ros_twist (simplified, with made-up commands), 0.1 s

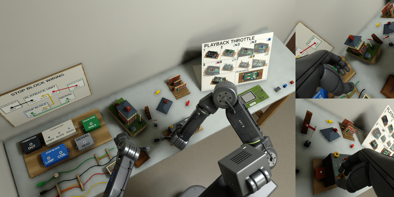R 420 -89 931, 0 0 -100, 57 -82 0, 13, tips 12 26 104, 20 49 105, 5 52 104, -9 35 47, -18 35 43. L 499 173 1082, 0 0 -100, -94 34 -1, 24, tips 13 -21 104, 20 -57 105, 5 -58 105, -8 -34 55, -18 -33 50. Base. Camera 130 384 2256, 36 -33 -87, -64 -76 2

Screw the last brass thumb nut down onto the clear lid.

right_twist: {linear: {x: -0.004, y: -0.004, z: -0.006}, angular: {x: -0.03, y: 0.00, z: 2.16}}
right_gripper: {position: 0.016}
right_thumb: {thumb_x: 0.000, thumb_y: 0.000, thumb_z: 0.000}
right_index: {index_x: -0.001, index_y: 0.015, index_z: -0.002}
right_middle: {middle_x: 0.000, middle_y: 0.000, middle_z: 0.000}
right_ring: {ring_x: 0.000, ring_y: 0.000, ring_z: 0.000}
right_little: {little_x: 0.000, little_y: 0.000, little_z: 0.000}
left_twist: {linear: {x: -0.004, y: 0.003, z: 0.001}, angular: {x: 0.00, y: 0.00, z: 0.00}}
left_gripper: {position: 0.024}
left_thumb: {thumb_x: 0.000, thumb_y: 0.000, thumb_z: 0.000}
left_index: {index_x: 0.000, index_y: 0.000, index_z: 0.000}
left_middle: {middle_x: 0.000, middle_y: 0.000, middle_z: 0.000}
left_ring: {ring_x: 0.000, ring_y: 0.000, ring_z: 0.000}
left_little: {little_x: 0.000, little_y: 0.000, little_z: 0.000}
cmd_vel: {linear: {x: 0.000, y: 0.000}, angular: {z: 0.00}}
